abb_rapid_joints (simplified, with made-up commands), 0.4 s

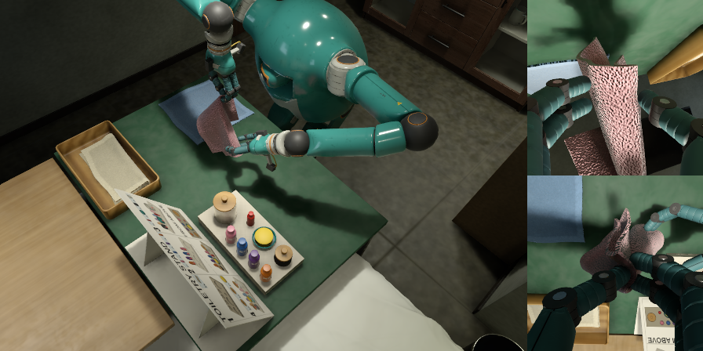R joints 152 40 -84 89 -55 93 169, 421 47 275, 0 0 -100, -6 100 0, 0, tips 0 5 142, 12 21 146, -12 20 146. L joints 125 101 -106 134 -46 20 21, 435 125 122, 24 -79 -57, 96 9 28, 42, tips 0 30 145, 12 -30 147, -12 -29 147. Torso joints 355. Base. Camera 942 719 1057, -43 -40 -81, -73 68 5
T_ROB_R: MoveAbsJ [152.3,40.0,-83.8,88.7,-55.0,93.4,168.5], v10, fine, tool0;
T_ROB_R: g_MoveTo 0.0;
T_ROB_R: Set_thumb [0.0,4.9,141.5];
T_ROB_R: Set_index [11.5,20.9,145.7];
T_ROB_R: Set_middle [-11.5,20.3,145.6];
T_ROB_L: MoveAbsJ [124.6,100.9,-106.3,134.2,-46.3,20.2,20.9], v10, fine, tool0;
T_ROB_L: g_MoveTo 42.2;
T_ROB_L: Set_thumb [0.0,29.8,145.4];
T_ROB_L: Set_index [11.5,-29.7,146.7];
T_ROB_L: Set_middle [-11.5,-29.3,146.9];
Set_torso [355.2];
Set_base [0.0,0.0,0.0];

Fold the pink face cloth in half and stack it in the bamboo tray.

T_ROB_R: Set_thumb [0.0,17.2,133.4];
T_ROB_R: Set_index [11.5,7.7,141.2];
T_ROB_R: Set_middle [-11.5,7.4,141.5];
T_ROB_L: g_MoveTo 26.6;
T_ROB_L: Set_thumb [0.0,21.8,145.4];
T_ROB_L: Set_index [11.5,-21.8,146.7];
T_ROB_L: Set_middle [-11.5,-19.6,146.9];
